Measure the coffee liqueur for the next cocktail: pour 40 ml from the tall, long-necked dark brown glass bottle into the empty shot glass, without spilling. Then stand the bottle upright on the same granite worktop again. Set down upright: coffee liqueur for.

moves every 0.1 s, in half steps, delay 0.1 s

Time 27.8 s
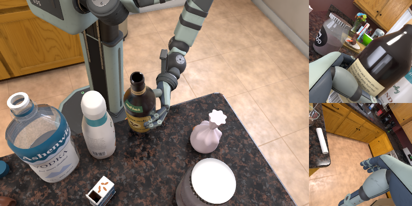C557 R388590340500600499448499414081t513490603i518589604m503590605r489590602e381548425 L507645336415509449448489585076t511512602i517422607m502424606r489423602e548587414

L516484447538502494500
L504490439536500494500t501484503
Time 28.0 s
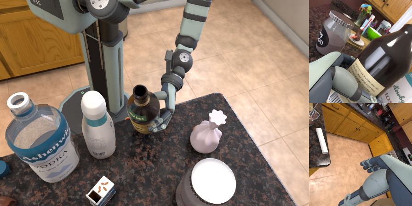C557 R388590340500600499448499414081t513490603i518589604m503590605r489590602e381548425 L510644331415518451448478583076t511512602i517422607m502424606r489423602e544578412

L494492438536500494500
L486492439536500494500t502485503
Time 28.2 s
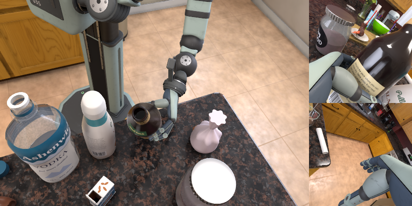C557 R388590339500600499448499414081t513490603i518589604m503590605r489590602e381548425 L510644326415524454448471580076t511512602i517422607m502424606r489423602e540571407

L482494442535500492500
L481498448535500492500
